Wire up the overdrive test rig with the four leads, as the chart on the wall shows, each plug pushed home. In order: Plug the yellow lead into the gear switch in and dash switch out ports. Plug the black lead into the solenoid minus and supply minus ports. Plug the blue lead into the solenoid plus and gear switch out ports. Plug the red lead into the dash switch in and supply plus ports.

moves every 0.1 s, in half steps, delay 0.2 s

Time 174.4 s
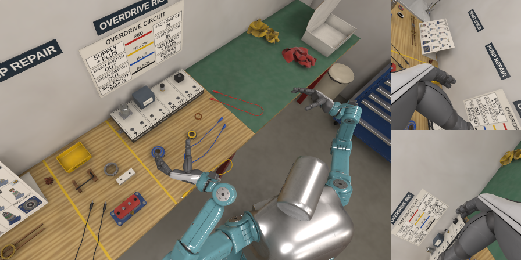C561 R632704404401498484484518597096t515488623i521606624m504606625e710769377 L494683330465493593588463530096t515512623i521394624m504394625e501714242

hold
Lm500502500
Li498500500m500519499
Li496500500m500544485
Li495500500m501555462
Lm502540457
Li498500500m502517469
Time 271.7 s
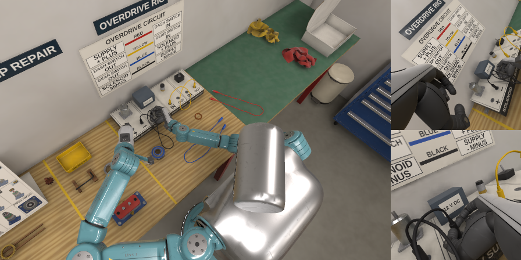C561 R459773419407535513511491599000t521537606i519558608m506545563e570752369 L448718356482594530516533407012t517472606i518434608m507457574e439693250

R498502497t501500500i501500500
Rt501498500i500501500
Rt501497501i500501500
Rt500497500i499501499
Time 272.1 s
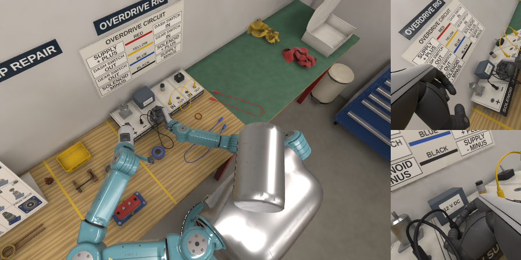C561 R460773418408536514511491599001t521536606i519559609m506545563e570752369 L448718356482594530516533407012t517472606i518434608m507457574e439693250

R499500498501500502500t499494500i499506499m500500502
Rt498494501i499507499m500499505 L500500500
Rt497496500i499506499m500500506
Ri500502500m500500506
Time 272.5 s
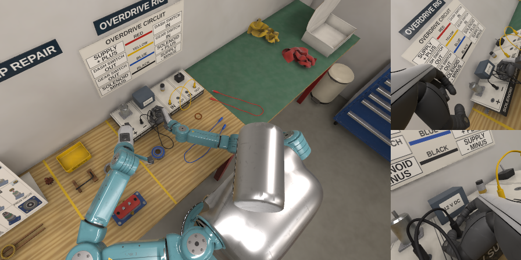C561 R459773418407535514511491599008t521531606i518564608m506545564e570752368 L448718356482594530516533407012t517472606i518434608m507457574e439693250

Rt498499500i500499500m500500505
Rm500499504
Rm500499503
hold
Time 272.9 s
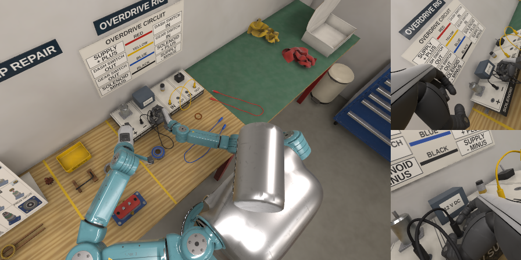C561 R459773418407535514511491599012t518528606i517567608m506544571e570752368 L448718356482594530516533407012t517472606i518434608m507457574e439693250

hold
R504498500
R512494500
R523488500
R536476501501498497500e544512518
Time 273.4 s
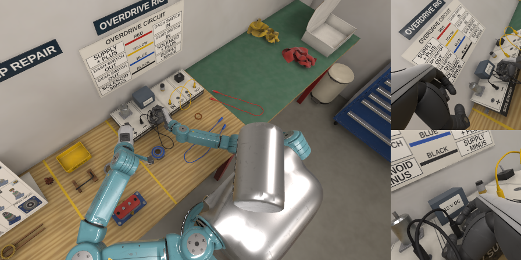C561 R460773418407535514511491599012t517528606i517566608m506543574e571752368 L448718356482594530516533407012t517472606i518434608m507457574e439693250

R548456506508492490500e563506541
R555442509517484482500e573494561
R552436508521480478500e569480570
R543438504520478476500e558468572
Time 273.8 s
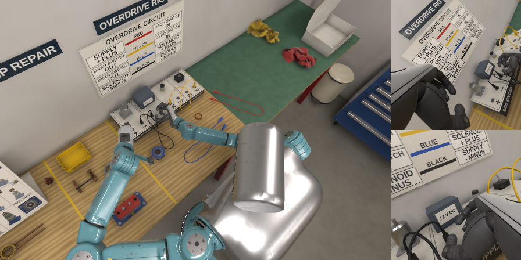C561 R470764419409540511505484599012t517528606i517566608m506543574e583753376 L448718356482594530516533407012t517472606i518434608m507457574e439693250

R534444502520478476500e547460570
R529450501523478476500e540454565
R526454500523480476500
R524456497522480475500
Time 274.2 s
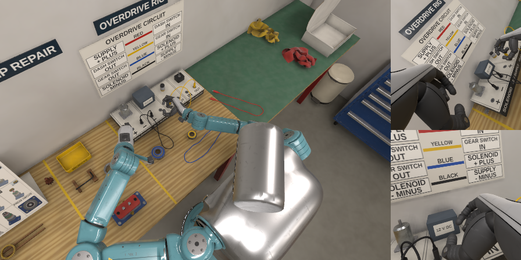C561 R478753419416555505486470594012t517528606i517566608m506543574e594746390 L448718356482594530516533407012t517472606i518434608m507457574e439693250

R521458496520478476500
R520460497520478476500
R518462496522478475500
R518462491522480475500
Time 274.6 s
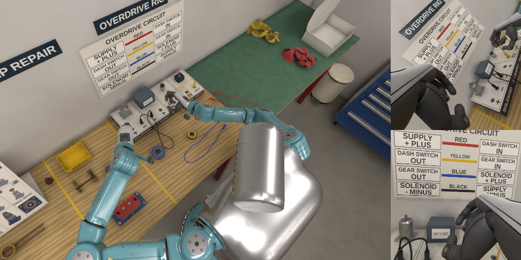C561 R482746419425566503469461587012t517528606i517566608m506543574e598738398 L448718356482594530516533407012t517472606i518434608m507457574e439693250

R519462489520480476500
R519464489520478476500
R519464489522478475500
R519464486523480476500e507442526
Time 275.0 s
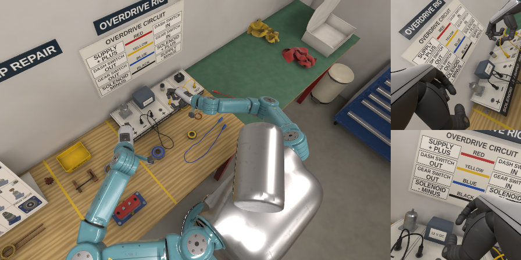C561 R487738417438578504449456574012t517528606i517566608m506543574e601727406 L448718356482594530516533407012t517472606i518434608m507457574e439693250

R520464483520480476500
R522462482520478476500
R524460478522478475500
R528458473520480476500
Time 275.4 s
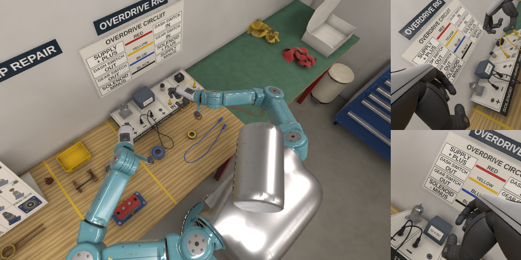C561 R492730413453588510429456555012t517528606i517566608m506543574e603713412 L448718356482594530516533407012t517472606i518434608m507457574e439693250

R530456472519482477500
R529456475518482480500
R525464483514486484500
R519472489508492490500
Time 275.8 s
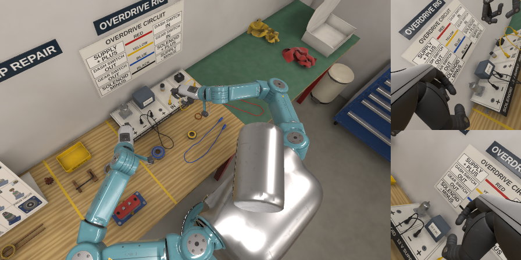C561 R499721408466592518416462538012t517528606i517566608m506543574e603703414 L448718356482594530516533407012t517472606i518434608m507457574e439693250

hold
R502496499
hold
hold
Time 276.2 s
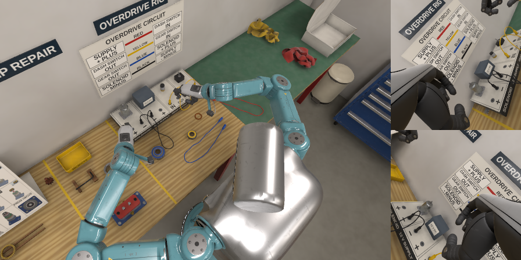C561 R501718407470593520413464534012t517528606i517566608m506543574e604700415 L448718356482594530516533407012t517472606i518434608m507457574e439693250

hold
L499506506501498497500
R500500500 L497512511505494492500
L496524521508490483500
L495534531511486477500
L495544541512482474500
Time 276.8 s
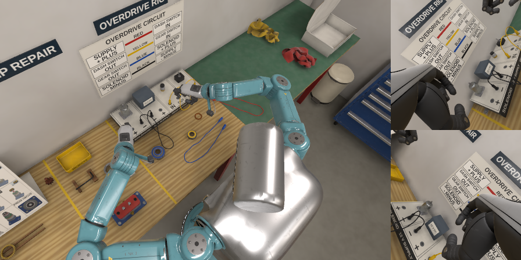C561 R501718407470593520413464534012t517528606i517566608m506543574e604700415 L448720357483594531519534408012t517472606i518434608m507457574e439694250

L495550545516480472500
L496552547516478469500
L494554548516478469500
L493554546514478470500
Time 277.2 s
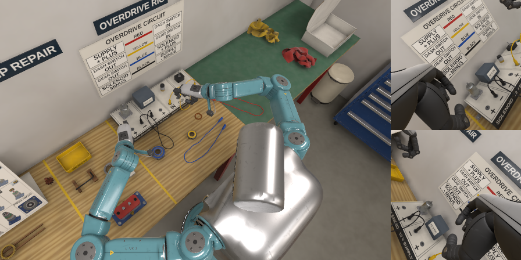C561 R501718407470593520413464534012t517528606i517566608m506543574e604700415 L447728365497592538536536414012t517472606i518434608m507457574e440701255

L493554546516478472500
L494552544516478472500e516546530
L495550541517480471500
L494548539517480471500
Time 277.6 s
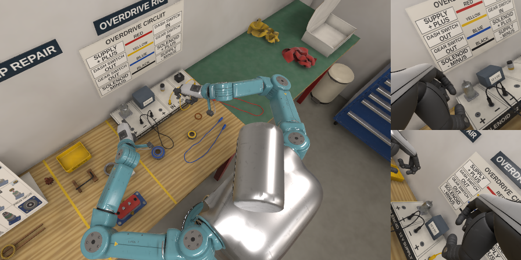C561 R501718407470593520413464534012t517528606i517566608m506543574e604700415 L447739376510587548557534425012t517472606i518434608m507457574e442712262

R500500500 L494548536516478469500
L496544535514478470500
L497542533516478472500
L497540533516478472500
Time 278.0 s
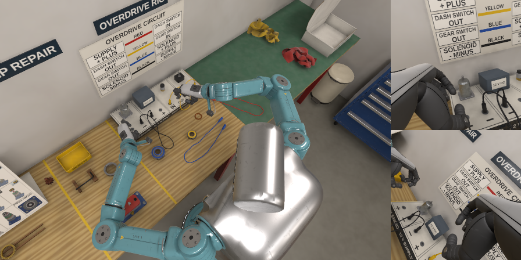C561 R501718407470593520413464534012t517528606i517566608m506543574e604700415 L446749385520577560574528439012t517472606i518434608m507457574e447722268

L498540532517478471500
L500538531517478471500
L503538528516478472500
L503536528514478473500
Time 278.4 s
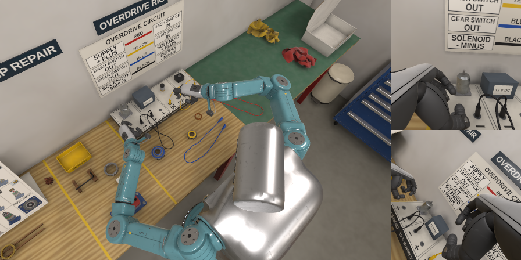C561 R501718407470593520413464534012t517528606i517566608m506543574e604700415 L446758393526563573589514456012t517472606i518434608m507457574e457736274

L505534527513482476500
L506530525508490486500
L506526522502496496500e519508523
L504514514e508500514
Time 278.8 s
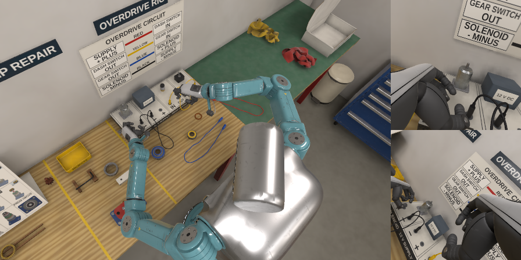C561 R501718407470593520413464534012t517528606i517566608m506543574e604700415 L447765399526551582595500469012t517472606i518434608m507457574e465743280

Le503500505
L500500500
hold
hold
